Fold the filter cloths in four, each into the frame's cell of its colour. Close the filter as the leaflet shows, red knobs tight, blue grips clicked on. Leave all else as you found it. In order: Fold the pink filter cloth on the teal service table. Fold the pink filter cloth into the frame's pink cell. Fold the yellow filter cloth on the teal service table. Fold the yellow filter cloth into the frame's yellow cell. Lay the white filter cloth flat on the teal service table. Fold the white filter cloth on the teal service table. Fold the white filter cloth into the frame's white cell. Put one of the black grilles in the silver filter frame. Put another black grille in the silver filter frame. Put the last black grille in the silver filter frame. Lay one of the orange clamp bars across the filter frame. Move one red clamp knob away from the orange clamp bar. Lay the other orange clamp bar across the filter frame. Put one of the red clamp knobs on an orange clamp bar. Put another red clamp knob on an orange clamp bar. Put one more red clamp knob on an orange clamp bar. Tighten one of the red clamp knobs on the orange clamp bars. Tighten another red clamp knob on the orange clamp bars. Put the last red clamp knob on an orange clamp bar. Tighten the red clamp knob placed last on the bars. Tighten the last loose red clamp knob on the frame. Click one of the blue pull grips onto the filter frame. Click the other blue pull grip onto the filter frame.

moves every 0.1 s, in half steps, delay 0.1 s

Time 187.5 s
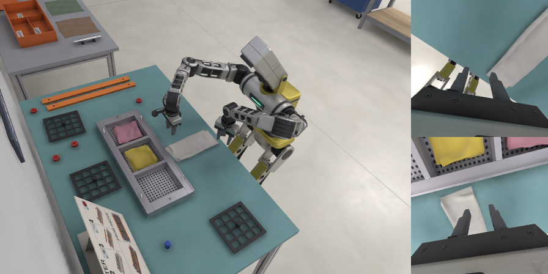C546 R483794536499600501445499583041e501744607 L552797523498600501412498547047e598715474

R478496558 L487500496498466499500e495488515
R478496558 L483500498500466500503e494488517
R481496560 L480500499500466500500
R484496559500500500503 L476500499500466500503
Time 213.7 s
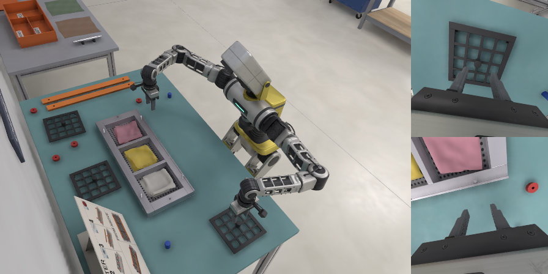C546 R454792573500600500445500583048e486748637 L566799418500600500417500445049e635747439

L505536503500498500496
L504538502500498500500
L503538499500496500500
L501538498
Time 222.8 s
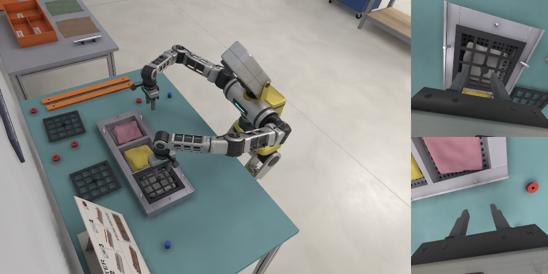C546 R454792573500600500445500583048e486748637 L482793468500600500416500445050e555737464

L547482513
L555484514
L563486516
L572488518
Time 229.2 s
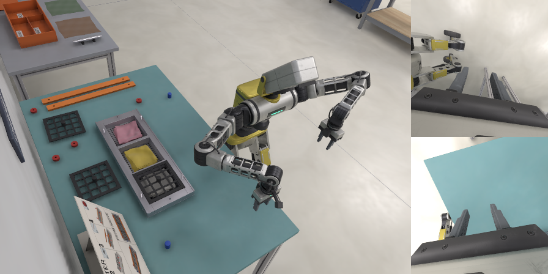C546 R588792429500600500417500445048e524748460 L678786520500600500555500416050e719726579

hold
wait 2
E489499
E466497
E434494
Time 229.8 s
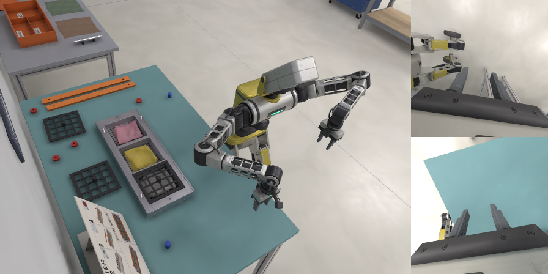C546 R588792429500600500417500445048e524748461 L678786520500600500555500416050e719726579

E401490
E374488
E356486
E348486
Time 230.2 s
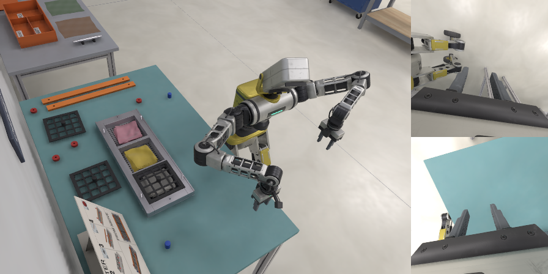C546 R588792429500600500417500445048e524748461 L678786520500600500555500416050e719726579

E351486
E365487
E389489
E421492
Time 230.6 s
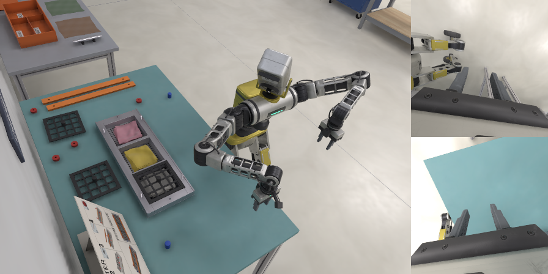C546 R588792429500600500417500445048e524748461 L678786520500600500555500416050e719726579

E455496
hold
hold
hold
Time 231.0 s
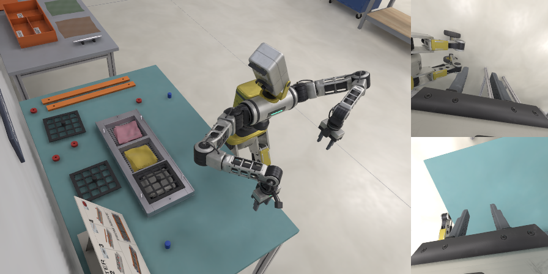C546 R588792429500600500417500445048e524748461 L678786520500600500555500416050e719726579

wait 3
B499500500
B493500500
B483500500
B472500500
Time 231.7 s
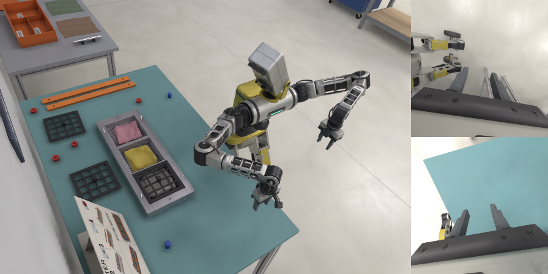C546 R587792430500600500417500445048e522748463 L677787521500600500555500416050e717726582

B462500500
B453500500
B446500500
B440500501
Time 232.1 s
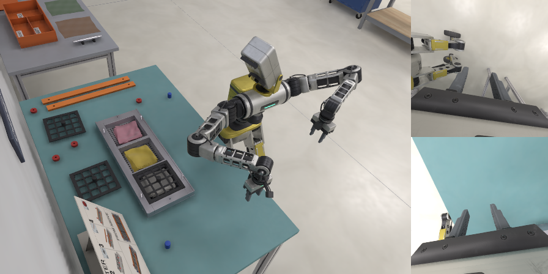C546 R577792445500600500417500445048e512748479 L667787536500600500555500416050e707726598

B436500501
B434500500
B433500500
B434500500
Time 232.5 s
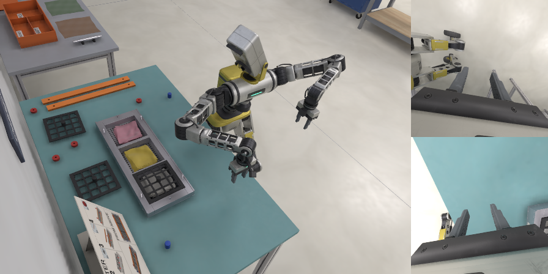C546 R562792469500600500417500445048e496748503 L652786560500600500555500417050e691726622

B436500501
B441500501
B448500500
B455500500
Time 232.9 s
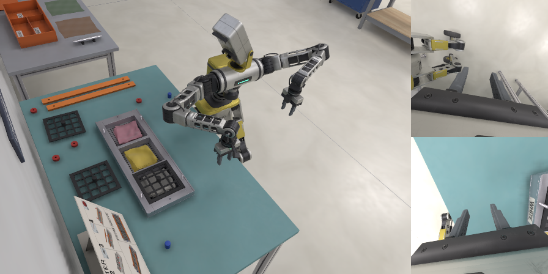C546 R548791492500600500417500444048e482748525 L637786583500600500555500417050e677726644

B464500500
B473500500
B484500500
hold
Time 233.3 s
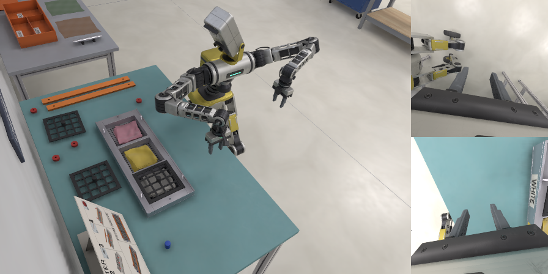C546 R540791504500600500417500444048e475748535 L629786595500600500555500417050e670726654

hold
hold
hold
hold
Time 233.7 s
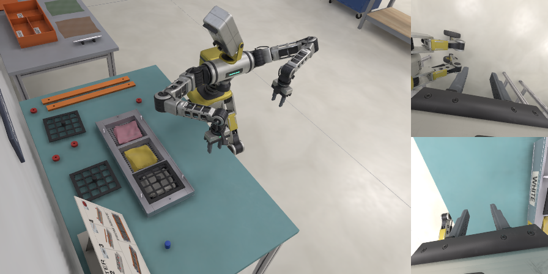C546 R540792504500600500417500444048e476748535 L629786595500600500555500417050e670726654

hold
R499500499500498500500
R490498496499492501500
R478494491499482504500
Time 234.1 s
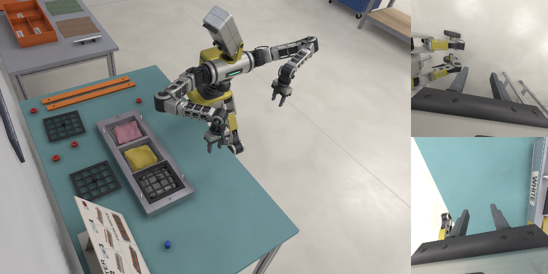C546 R539792504500600500418500443048e475748535 L629786595500600500555500417050e670726654

R467492486499474504500
R458492483499468504500
R453492483497464506500
R450490483497464506500
